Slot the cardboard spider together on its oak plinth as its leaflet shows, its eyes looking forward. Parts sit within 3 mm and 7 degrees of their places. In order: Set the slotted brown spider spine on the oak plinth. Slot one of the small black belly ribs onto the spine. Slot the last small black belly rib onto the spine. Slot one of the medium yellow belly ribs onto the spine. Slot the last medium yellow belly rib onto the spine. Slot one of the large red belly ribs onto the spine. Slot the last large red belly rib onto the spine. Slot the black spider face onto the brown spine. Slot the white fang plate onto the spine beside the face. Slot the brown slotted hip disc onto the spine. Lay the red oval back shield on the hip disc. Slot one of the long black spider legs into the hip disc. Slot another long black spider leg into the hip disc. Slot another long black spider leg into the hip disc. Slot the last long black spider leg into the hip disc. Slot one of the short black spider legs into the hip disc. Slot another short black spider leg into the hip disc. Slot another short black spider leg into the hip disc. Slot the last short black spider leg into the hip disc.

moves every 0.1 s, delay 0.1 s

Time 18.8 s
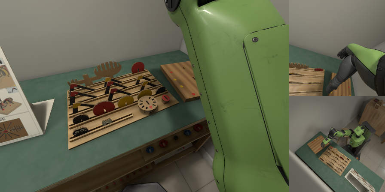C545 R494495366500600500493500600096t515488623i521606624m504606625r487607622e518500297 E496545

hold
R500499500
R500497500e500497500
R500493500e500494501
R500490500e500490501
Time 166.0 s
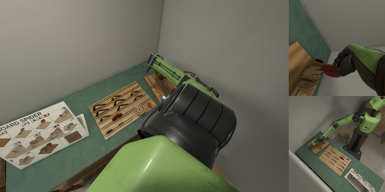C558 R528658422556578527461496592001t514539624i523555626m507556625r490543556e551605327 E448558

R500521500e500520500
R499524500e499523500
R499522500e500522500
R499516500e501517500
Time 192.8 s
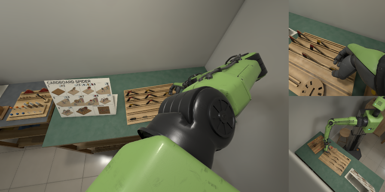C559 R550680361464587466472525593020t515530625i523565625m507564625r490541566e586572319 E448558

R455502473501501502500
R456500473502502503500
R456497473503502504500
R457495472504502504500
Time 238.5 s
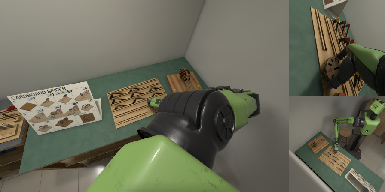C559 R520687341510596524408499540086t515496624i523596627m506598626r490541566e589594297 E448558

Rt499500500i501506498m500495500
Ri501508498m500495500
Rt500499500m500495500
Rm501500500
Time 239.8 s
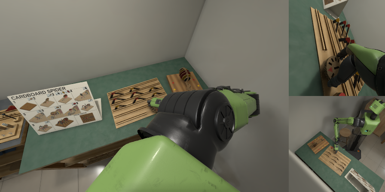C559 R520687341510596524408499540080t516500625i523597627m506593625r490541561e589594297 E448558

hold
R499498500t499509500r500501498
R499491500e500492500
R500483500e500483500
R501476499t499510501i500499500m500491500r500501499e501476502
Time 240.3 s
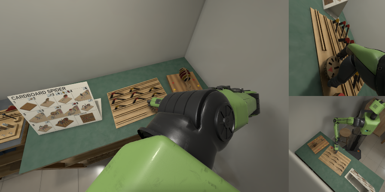C559 R520687341510596524408499540080t515501625i523597627m506594625r490542557e589593297 E448558

R501475499e501474504
R500476499e500476501
R500482500e499483495
R500491500e499491495
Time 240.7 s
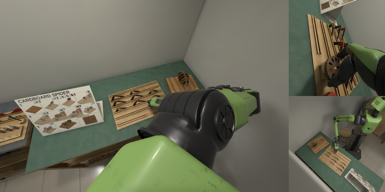C558 R520686341510597524408500539079t515501625i523596627m506594625r490543556e590593298 E448558

hold
hold
hold
hold
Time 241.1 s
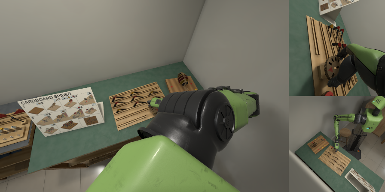C558 R520687341510596525408499540079t515501625i523596627m506594625r490543556e589594297 E448558

R500499500
R500497500
R500495499e500495499
R500494499e500495497
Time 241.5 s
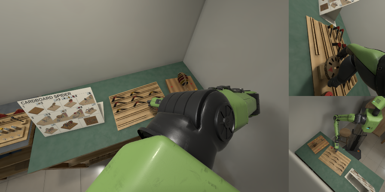C558 R520687341510596524408499540079t515501625i523596627m506594625r490543556e589593298 E448558

hold
hold
hold
hold
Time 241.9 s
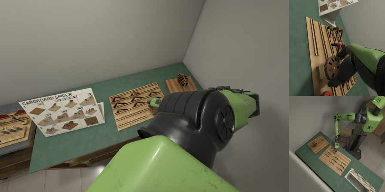C558 R520687341510596525408499540079t515501625i523596627m506594625r490543556e589594297 E448558

R511494509498501497500
R523489519496502495500
R531489528495502493500
R536492533494502493500
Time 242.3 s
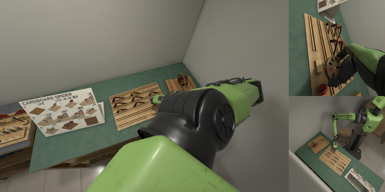C558 R527684346515597521409505541079t515501625i523596627m506594625r490543556e590586305 E448558

R539496536494502495500
R540499535495502497500
R543500534496502500500
R545500532498502502500
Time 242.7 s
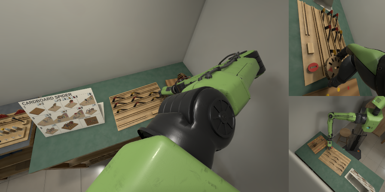C559 R545683361521597512411514543079t515501625i523596627m506594625r490543556e585571321 E448558

R547499529500502502500
R548498526502503503500
R549498523504504504500
R549498520506505504500
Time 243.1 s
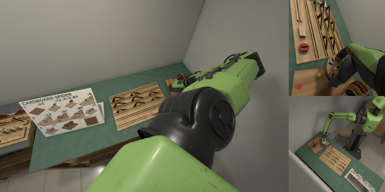C559 R565683373517598511412510546079t515501625i523596627m506594625r490543556e585571320 E448558

R547500516508505503500
R543502513509506502500
R534503510508506500500
R524504508507505500500
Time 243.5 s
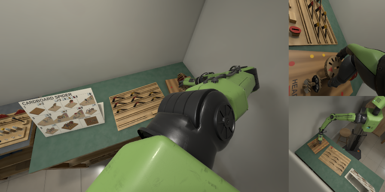C558 R584683380514597520416501554079t515501625i523596627m506594625r490543556e586581314 E448558

R512502505t498509500
R504501501
R501500500500501499500
hold
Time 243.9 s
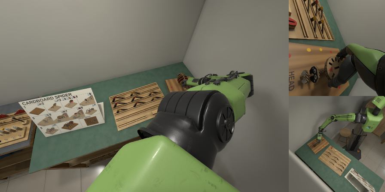C559 R589683382515596524417498556079t514501624i523596627m506594625r490543556e586586312 E448558

hold
R499500500500500501500t501509501m500490500
hold
R499500499
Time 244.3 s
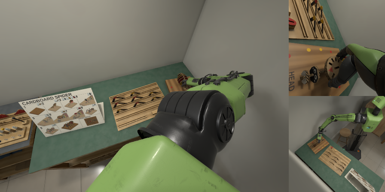C559 R589683382514596524418498557079t514500624i523596627m506593626r490543556e586586312 E448558

hold
hold
R500500500
R500501500
R500505500e500506500
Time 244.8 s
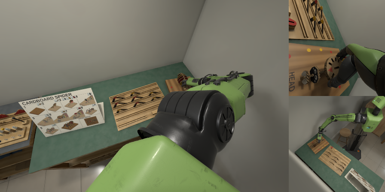C559 R589684382514596524418498557079t515500625i523596627m506593626r490543556e586586312 E448558

R500511500e500512500
R500515500e500516500
R500512501e500513500
hold
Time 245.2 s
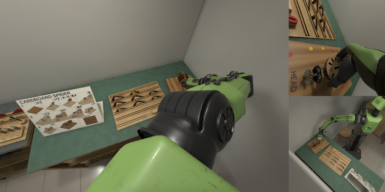C559 R589684382514596524418498557079t515500625i523596627m506593626r490543556e586585312 E448558

hold
hold
hold
hold
R500501500
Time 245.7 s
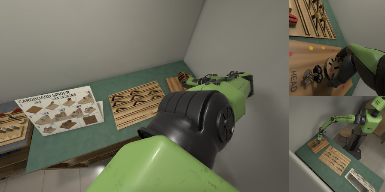C558 R589683382514596524418498557080t515500625i523596627m506593626r490543556e586586312 E448558

R500505499e500506499
R500511499e500512500
R500514500e500515500
R500510501e500511500
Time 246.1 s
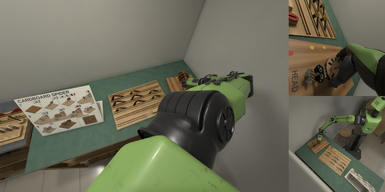C558 R589684382514596524418498557079t515500625i523596627m506593626r490543556e586586312 E448558

hold
hold
Rt499510500
hold
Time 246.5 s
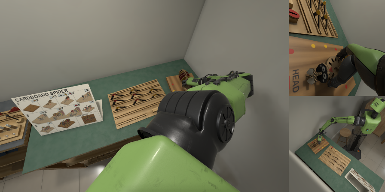C558 R589683382514596524418498557079t515500625i523596627m506593626r490543556e586586312 E448558

hold
Rt499506501m500495500
Rt500501500m500499500
Rt500499500i500501500m500501500
Rt500497500i500503499m500503500
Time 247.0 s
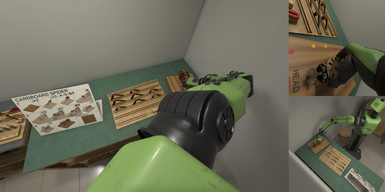C559 R589683382514596524418498557081t515499624i523596627m506594626r490543556e586586312 E448558

Rt500496500i500503499m500504500
Rt500493500i500504499m500507500r500499502
Ri500505499r500499505
Ri500502500r500498506
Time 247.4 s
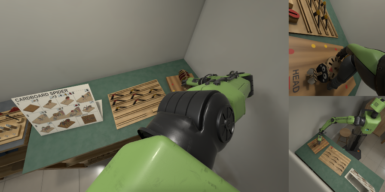C559 R589683382514596524418498557093t515493624i523601626m506600626r490542557e586586312 E448558

Rr500499506
Rr500499505
hold
hold
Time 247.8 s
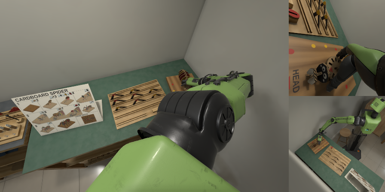C559 R589683382514596524418498557096t515491624i523602626m506602626r490540565e586586312 E448558

R500498499
R500492499e500493499
R500484500e500485500
R499477500e500479501
